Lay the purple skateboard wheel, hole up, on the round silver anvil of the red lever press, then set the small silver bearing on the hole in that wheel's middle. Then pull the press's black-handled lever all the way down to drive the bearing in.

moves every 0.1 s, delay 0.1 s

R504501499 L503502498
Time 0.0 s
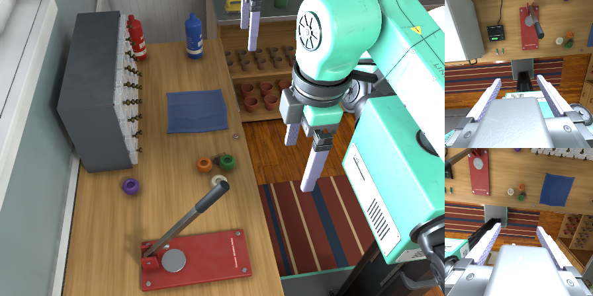C550 R515622434500600500484500599080e592587442 L530613334500600498485502599080e580577281

R503503501500501502500
R501512503500501505500e484505506
R499521507501502508500e489513513
R497529512501503511500e495515514
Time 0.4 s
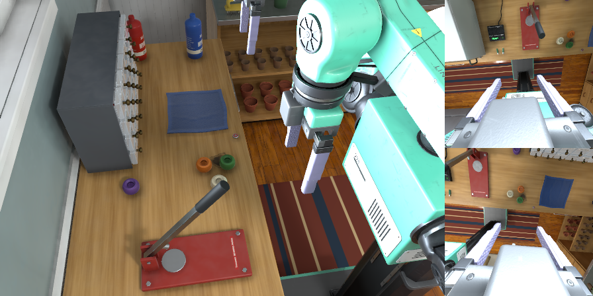C550 R515625435495600500485499599080e593590444 L530613334500600498485502599080e580577281

R496536517500504513500e503516512
R496541520500504516500e509518511
R495543521499504517500e511516508 L504500499
R492544522499504517500e509511504
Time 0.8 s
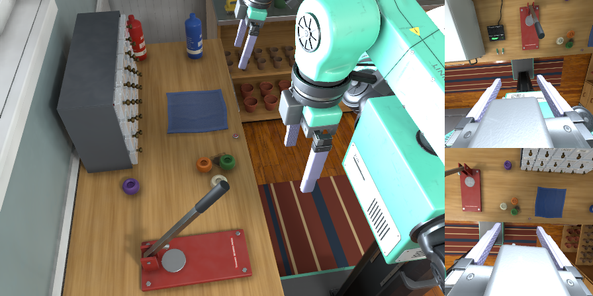C550 R511642442475597499491498600080e603601450 L530613334500600498485502599080e580578281

R487545519499503516500
R481545514500503514500
R474544507500503512500
R469542499500502510500
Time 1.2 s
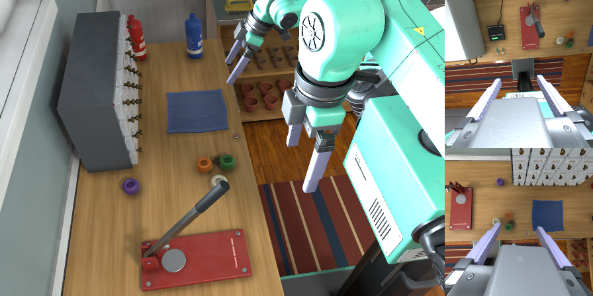C550 R503661449454589498496500600080e611605449 L531613334500600498485502599080e580577281

R467540492500501508500
R466538487500501506500 L502501499
R466535484500501505500
R466533481500501505500
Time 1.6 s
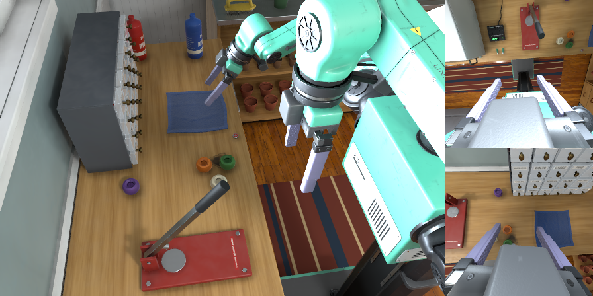C550 R487677445445584498498502600080e600605454 L530613334500600498485502599080e580577281

R465532480501501505500
R465531479501501504500
R465531479501502504500
R464530479501503504500
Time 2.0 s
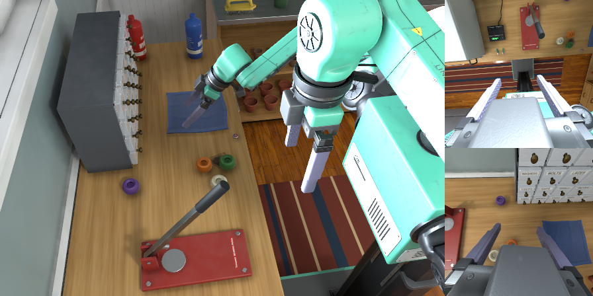C550 R471690436441581498499502600080e583618459 L530613334500600498485502599080e580577281

R465529479
R466530478500502502500
R466530476500502502500
R465529474501503502500
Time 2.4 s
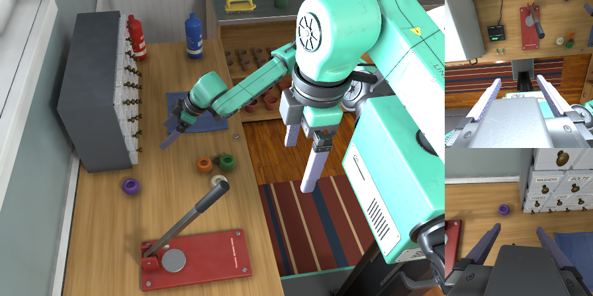C550 R454703426439579499501502600080e567644457 L530613334500600498485502599080e580577281

R468528474
R471527475501502501500
R475524480501502501500
R479521483501502501500
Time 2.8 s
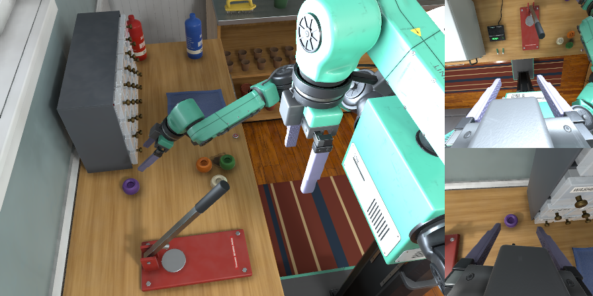C550 R439714415438578501503501600080e553662443 L530613334500600498485502599080e580577281

R485518487
R490516490
R496511494
hold
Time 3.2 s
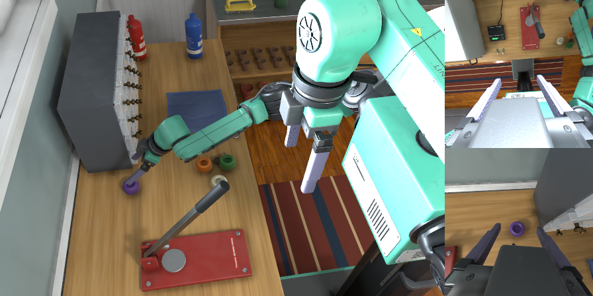C550 R431721410437578502504500600080e545667431 L530613334500600498485502599080e580577281

hold
hold
R505499496
R504502495 L503503500
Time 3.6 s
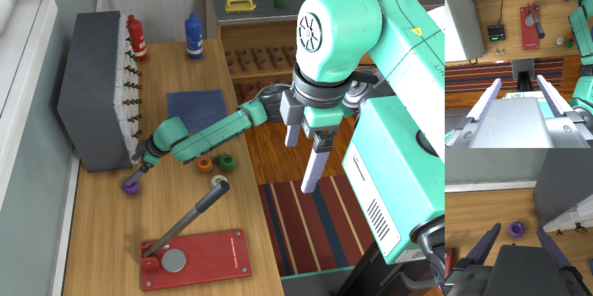C550 R431722410437578503505500600080e544667430 L530613334500600498485502599080e580577281

R504509495e486508480 L502511499e485513506
R505516496e486516481 L502519499e485523506
R505522499e487521481 L503523499e485527506
R504521499e486520480 L503522500e485526506
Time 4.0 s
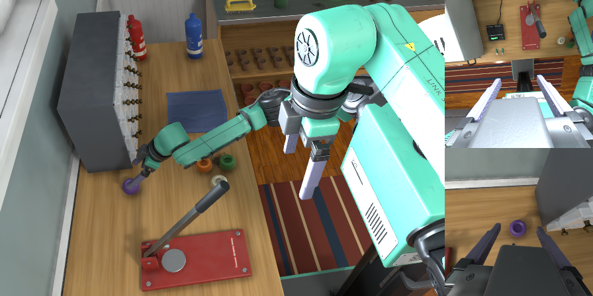C550 R431727410437578503504500600080e544671430 L530619334500600498485502599080e580581281

R504516499e486518481 L503517500e485523507
R505507499e487509481 L503508500e485515507
Re487502481
hold
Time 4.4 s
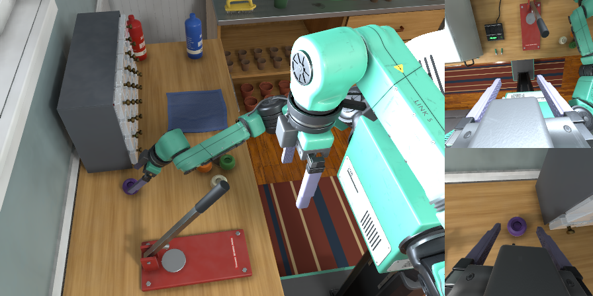C550 R430733411437578503505500600080e544678430 L530624334500600498485502599080e580589281

hold
R504499496 L502501499
R504500497
R502505496
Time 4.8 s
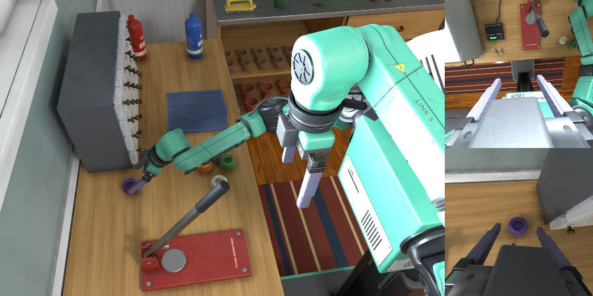C550 R431733410437578503504500600080e544678430 L530624334500600498485502599080e580589281

R499511494
R497512492499499501500
R498512490
R499510489499498501500
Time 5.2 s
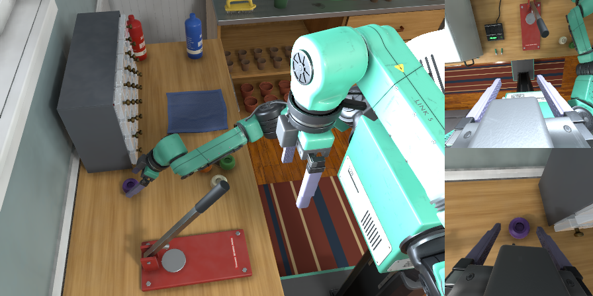C550 R428738409437578503504500600080e542679426 L530624334500600498485502599080e580589281

R501508489
R503504489
R504500488
R505497487
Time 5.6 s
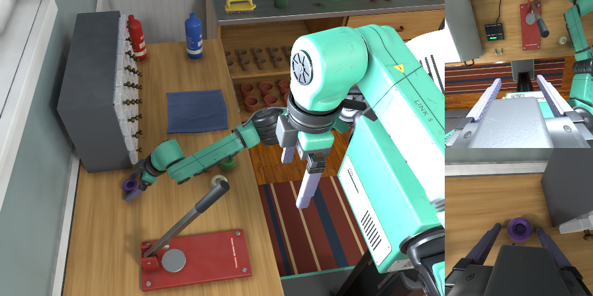C550 R426743409438578504505499600080e540680421 L530624334500600498485502599080e580589281

hold
hold
R506493485498497501460
R506493485498497501460
R506493485498497502460
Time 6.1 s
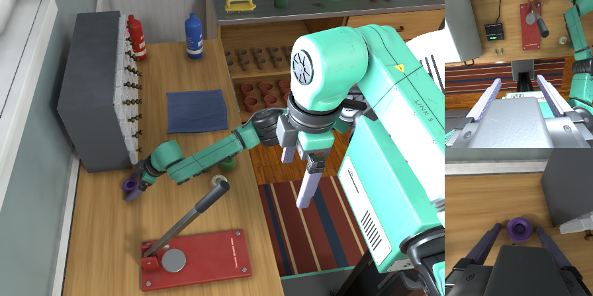C550 R426744410438578504505499600080e540680420 L530624334500600498485502599080e580589281

R506493485498497502460
R506494485498497501490
R506494485498498501490
R506494486499498501490
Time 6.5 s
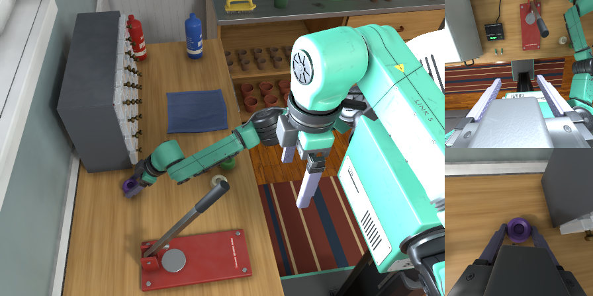C550 R426743409437578503504500600053e540680420 L530624334500600498485502599080e580589281

hold
R506493486498497501500
hold
hold
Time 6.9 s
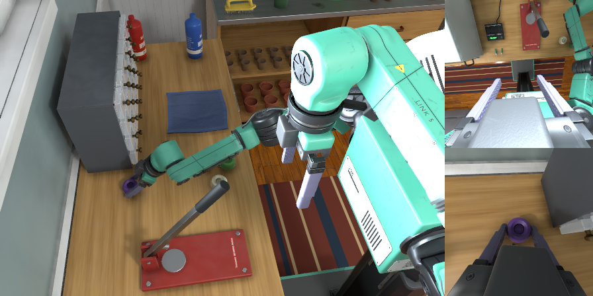C550 R426743409437578503505499600053e540680420 L530624334500600498485502599080e580589281

hold
R507493486
hold
hold
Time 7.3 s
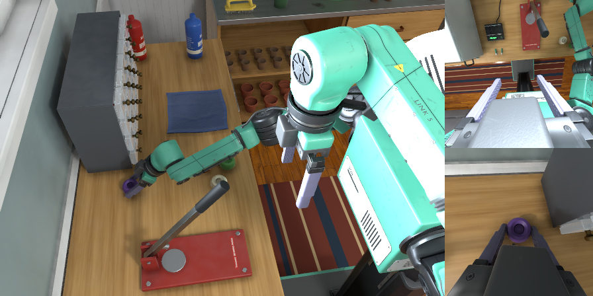C550 R426743409437578503505500600053e540680420 L530624334500600498485502599080e580589281

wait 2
R506493485
R507493484
R507493483
hold
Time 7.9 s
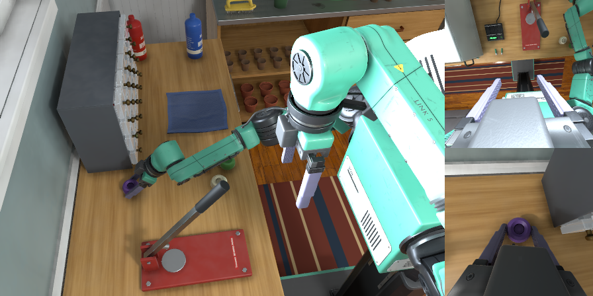C550 R426743409437578503505500600053e540680420 L530624334500600498485502599080e580589281

hold
hold
R506486486
R507479486
